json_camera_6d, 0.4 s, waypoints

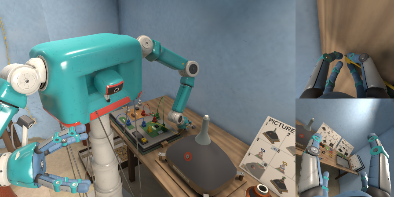R -132 122 408, 96 -6 27, 27 44 -85, 126, tips 0 -73 123, 72 0 123, 0 72 123, -72 0 123. L 258 182 1336, 47 34 81, 23 84 -49, 18, tips 0 16 124, 15 0 123, 0 -15 124, -17 0 124. Base. Camera 801, 0 -88 -47
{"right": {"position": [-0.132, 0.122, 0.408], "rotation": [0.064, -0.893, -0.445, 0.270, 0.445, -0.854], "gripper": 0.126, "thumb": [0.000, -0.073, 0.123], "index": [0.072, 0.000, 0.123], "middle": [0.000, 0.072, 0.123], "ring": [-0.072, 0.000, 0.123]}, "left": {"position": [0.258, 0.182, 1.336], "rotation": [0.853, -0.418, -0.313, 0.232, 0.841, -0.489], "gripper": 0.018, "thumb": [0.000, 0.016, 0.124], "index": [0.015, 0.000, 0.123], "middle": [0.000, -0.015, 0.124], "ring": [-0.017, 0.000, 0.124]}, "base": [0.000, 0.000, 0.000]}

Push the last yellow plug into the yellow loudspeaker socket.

{"right": {"position": [-0.132, 0.122, 0.408], "rotation": [0.065, -0.893, -0.445, 0.270, 0.445, -0.854], "gripper": 0.126, "thumb": [0.000, -0.073, 0.123], "index": [0.072, 0.000, 0.123], "middle": [0.000, 0.072, 0.123], "ring": [-0.072, 0.000, 0.123]}, "left": {"position": [0.258, 0.186, 1.339], "rotation": [0.854, -0.417, -0.312, 0.232, 0.841, -0.488], "gripper": 0.000, "thumb": [0.000, -0.010, 0.105], "index": [-0.019, 0.000, 0.095], "middle": [0.000, 0.020, 0.095], "ring": [0.020, 0.000, 0.096]}, "base": [0.000, 0.000, 0.000]}
